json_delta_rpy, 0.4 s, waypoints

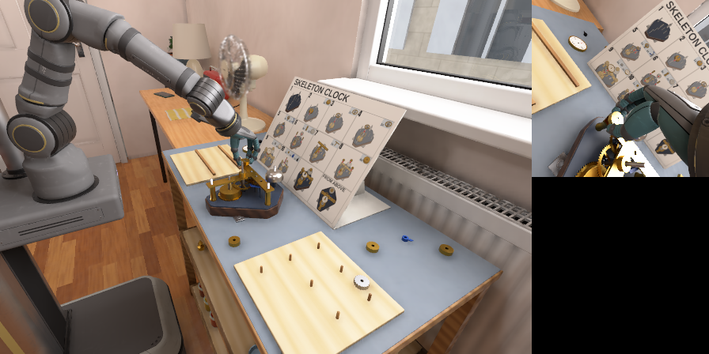R 495 -176 91, -1 1 -100, 98 19 -1, 18, tips 12 24 104, 20 53 106, 5 55 105. Base. Camera 222 -797 428, 42 76 -50, 88 -48 1

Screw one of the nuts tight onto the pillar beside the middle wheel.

{"arm": {"position": {"x": -0.7, "y": -1.1, "z": -0.4}, "rotation": {"roll": -0.6, "pitch": -0.3, "yaw": -44.0}, "grip": 0.04, "thumb": {"thumb_x": 1.8, "thumb_y": 11.7, "thumb_z": -3.1}, "index": {"index_x": -1.4, "index_y": -6.3, "index_z": -1.9}, "middle": {"middle_x": -0.1, "middle_y": -5.1, "middle_z": -1.9}}, "base": {"forward": 0.0, "left": 0.1, "turn_left": 0.0}}
